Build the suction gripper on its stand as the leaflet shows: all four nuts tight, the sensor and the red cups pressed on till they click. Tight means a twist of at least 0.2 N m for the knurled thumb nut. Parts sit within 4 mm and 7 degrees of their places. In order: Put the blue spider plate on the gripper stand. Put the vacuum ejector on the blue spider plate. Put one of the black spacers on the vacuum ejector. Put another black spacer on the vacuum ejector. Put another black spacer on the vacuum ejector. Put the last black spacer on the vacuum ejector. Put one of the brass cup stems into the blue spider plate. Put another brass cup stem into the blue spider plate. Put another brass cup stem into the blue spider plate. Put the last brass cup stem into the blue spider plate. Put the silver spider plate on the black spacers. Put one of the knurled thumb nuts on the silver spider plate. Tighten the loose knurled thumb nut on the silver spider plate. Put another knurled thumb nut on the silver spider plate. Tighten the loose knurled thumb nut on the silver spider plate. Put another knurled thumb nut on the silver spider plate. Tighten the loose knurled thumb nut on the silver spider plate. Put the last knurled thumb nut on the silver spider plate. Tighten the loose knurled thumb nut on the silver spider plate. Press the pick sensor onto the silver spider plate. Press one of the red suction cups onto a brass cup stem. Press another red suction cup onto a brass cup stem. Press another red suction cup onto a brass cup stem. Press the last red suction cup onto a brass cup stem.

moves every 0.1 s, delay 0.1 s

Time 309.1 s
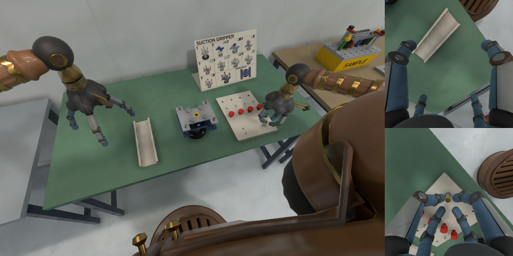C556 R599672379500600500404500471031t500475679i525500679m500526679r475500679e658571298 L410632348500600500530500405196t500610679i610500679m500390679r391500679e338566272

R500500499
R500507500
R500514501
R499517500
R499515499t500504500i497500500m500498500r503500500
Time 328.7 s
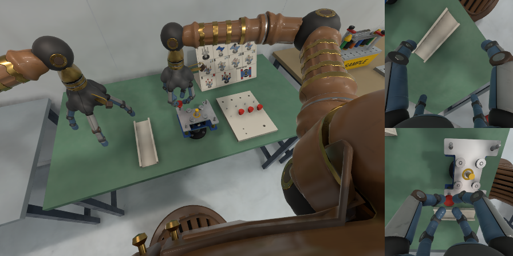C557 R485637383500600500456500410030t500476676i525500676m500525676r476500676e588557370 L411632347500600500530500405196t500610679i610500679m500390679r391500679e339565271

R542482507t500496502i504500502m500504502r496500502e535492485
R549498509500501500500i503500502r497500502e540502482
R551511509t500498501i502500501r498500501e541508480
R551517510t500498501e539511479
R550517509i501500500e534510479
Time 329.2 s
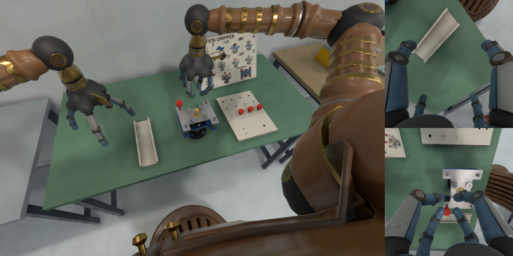C557 R506630387500600500456500410038t500472678i529500679m499529678r472500678e607553361 L411632347500600500530500405196t500610679i610500679m500390679r391500679e339565272

R549517508r499500500e532510478
R549517509500501500500e532511476
R549517509e529510476
R549517508500501499500
R549517508
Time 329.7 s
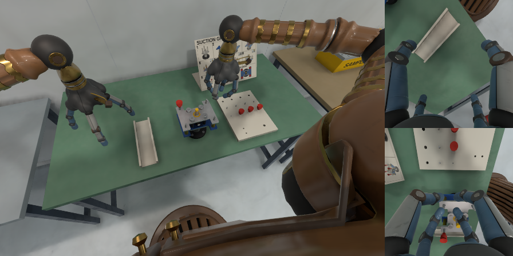C557 R534639393499600500455499411039t500470679i530500679m499529678r470500678e627558346 L411631348500600500530500405196t500610679i610500679m500390679r391500679e339565272

R549517509e522510477
R548518509e521509477
R546520508501501500500e517509480
R538527506
R529534505
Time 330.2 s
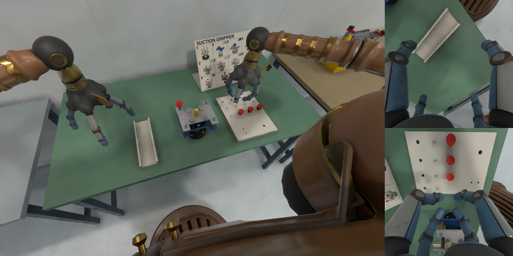C557 R560651398499600499454499411039t500470679i530500679m499529678r470500678e640564332 L411632348500600500530500405196t500610679i610500679m500390679r391500679e339565272

R517537502
R508537500
R502531499e495517504
R499522499e495510505
R499511499
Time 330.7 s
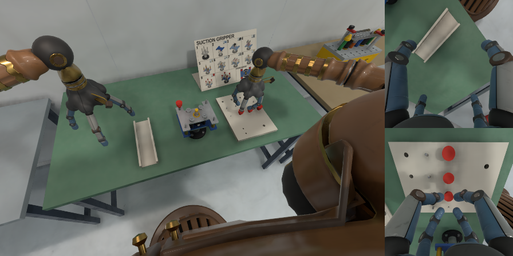C557 R570670400500600499454499411039t500470679i530500679m499529678r470500678e642576328 L410632348500600500530500405196t500610679i610500679m500390679r391500679e338565272

hold
hold
R499498498
R499500498
R499506499
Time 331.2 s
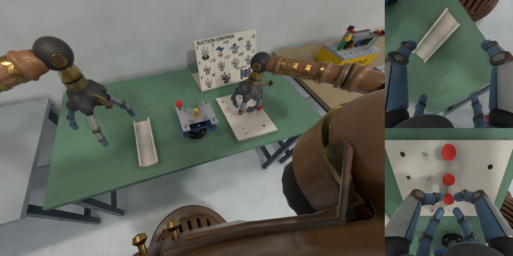C557 R570674400500600500454500411039t500470679i530500679m499529678r470500678e642577329 L410632348500600500530500405196t500610679i610500679m500390679r391500679e338565272

R499513499
R499515499
R499513499t500503500i498500500m501498500r502500500
R499508499t500508500i492500500m501492500r507500500
R499504498t500511500i489500500m500489500r511500500
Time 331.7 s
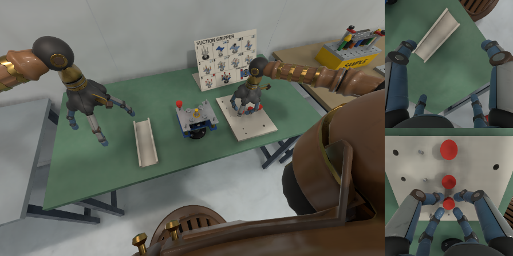C557 R570680400500600500454500411038t500471679i529500679m500529679r471500678e641581329 L411632348500600500530500405196t500610679i610500679m500390679r391500679e339565272

Rt500503498i496500498m500496498r504500498
Rt500511494i484500491m500484491r516500491
Rt500520487i471500481m500470480r529500481
Rt500525484i465500476m500464475r535501476
Rm500466476
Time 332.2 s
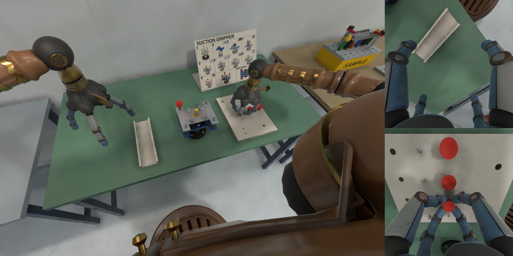C557 R569681400500600500454500411023t500479677i521500677m500521677r478499677e641582329 L410632348500600500530500405196t500610679i610500679m500390679r391500679e339565272

Rt500522486i468499478m500468478r531501479
hold
R499497499
R499488499
R498476498
R494464495e500480504
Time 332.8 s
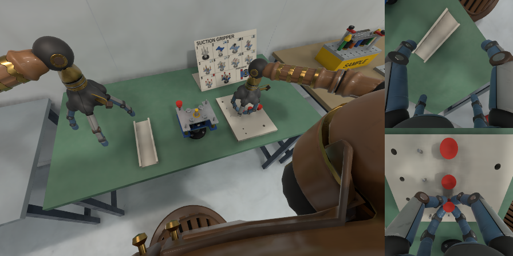C557 R569680400500600500454500411019t500481676i519500676m500519676r480499676e641581329 L410632348500600500530500405196t500610679i610500679m500390679r391500679e338565272

R489457492e499474506
R480457488
R472461484
R465468480
R460475476499500500500m500466476r533502477e485490519
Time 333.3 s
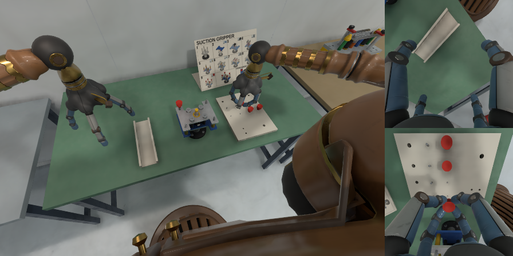C557 R561658395500600501454501411021t500480677i520500677m500521677r479499677e642569331 L410631348500600500530500405196t500610679i610500679m500390679r391500679e338565272

R457479475e483489522
R457481475
R457481475
R457479475
R457481474e473491526
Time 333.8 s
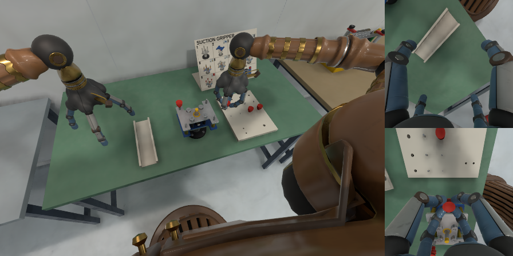C557 R539646382500600501454501411023t500479677i521500677m501521677r479499677e633563341 L411631348500600500530500405196t500610679i610500679m500390679r391500679e339565272

R457481475e470490527
R457481475e467492527
R458481475e466493526
R458481475e465491525
R458482475
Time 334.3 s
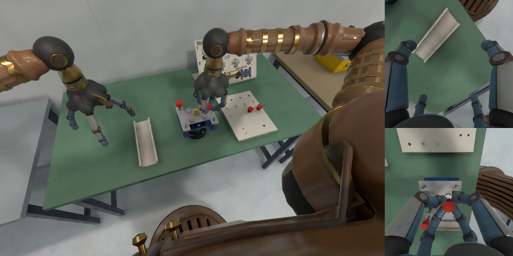C557 R515636369501600501454501411023t500479677i521500677m501522677r479499677e618558354 L411632348500600500530500405196t500610679i610500679m500390679r391500679e339565272

R458487475
R459495476
R470513482e467508517
R483527489i467499477m498465476e481514510
R494528495
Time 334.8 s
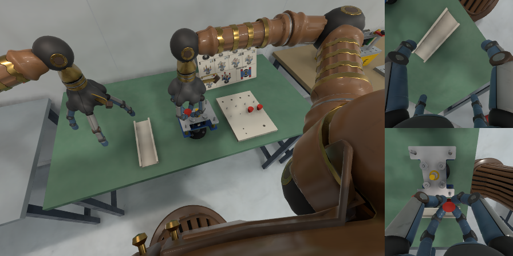C557 R494634357501600500454501411023t500479677i521500677m501522677r479499677e597556367 L411632348500600500530500405196t500610679i610500679m500390679r391500679e339565272

R500522498
R502511499
hold
R500499499
hold
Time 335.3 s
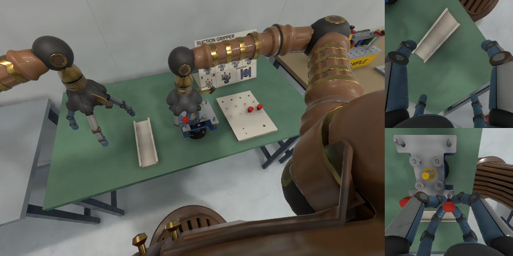C557 R492643356500600500454500411023t500479677i521500677m500522677r478499677e595562368 L411632347500600500530500405196t500610679i610500679m500390679r391500679e339565272

hold
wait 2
R501500499
R501502498
R501503498
R500503499
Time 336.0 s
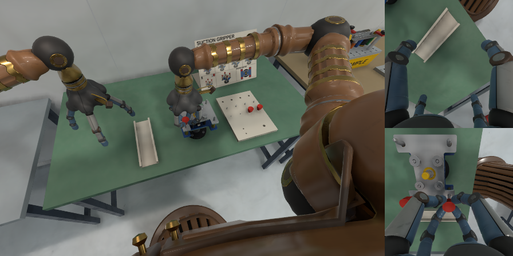C557 R492643356500600500454500411023t500479677i521500677m500522677r478499677e595562368 L411632348500600500530500405196t500610679i610500679m500390679r391500679e339565272

R500504499
R500504499
R501503499
R501502499
hold
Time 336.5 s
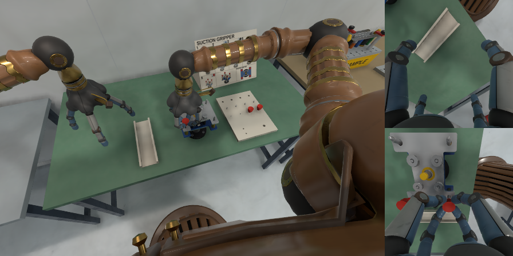C557 R492646356500600500454500411023t500479677i521500677m500522677r478499677e595564368 L411632348500600500530500405196t500610679i610500679m500390679r391500679e339565272

R500502499
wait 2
R500504499
R501506499
R501508499
R500510499
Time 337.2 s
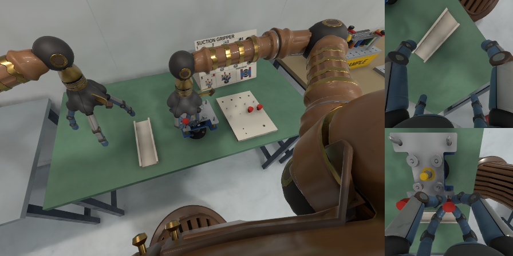C556 R492646356500600500454500411023t500479677i521500677m500521677r478499677e595564368 L411632348500600500530500405196t500610679i610500679m500390679r391500679e339565272

R500511499i466500477m500465476r534501477
R501513499
hold
hold
R500507499
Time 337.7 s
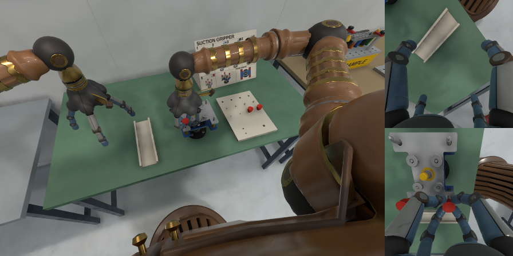C556 R492646356500600501454501411022t500479677i521500677m501521677r479499677e594565369 L411632348500600500530500405196t500610679i610500679m500390679r391500679e339565273

R500502499t500518489i474500483m499473483r526501483
R501501499500498500500t500506497i490500495m500490495r510500495
R501501499500497500500t500499500i499500500m500499500r501500500
Rt500499500i501500500m500501500r499500500
R500501498500499500500t500499500i501500500m500501500r499500500
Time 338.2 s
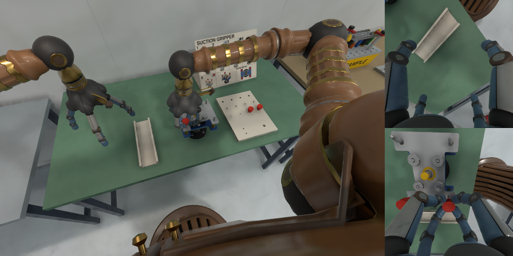C557 R492646356500600500456500410026t500477678i522500678m500523678r477499678e595564368 L411632348500600500530500405196t500610679i610500679m500390679r391500679e339565272

Rt500499499i502500499m500502499r499500499
R500499499t500497499i502500499m500502499r498501499
R501489499i502500499m500502499e500491500
R502476500t500499500i501500500m500501500e503484499
R504464501e506478497
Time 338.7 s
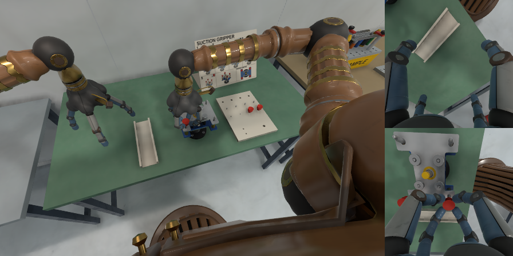C557 R492643355500600500457500410032t500474677i525500676m500525677r475499677e595563367 L411632347500600500530500405196t500610679i610500679m500390679r391500679e339566272

R510458503t500499501i502500501m500502501r498500501
R523465511t500497502i503500502m500503502r497500502
R537480519i503500502
R545498522t500498501i503500501m500502501r498500501e542501477
R547510523500501500500e542507475
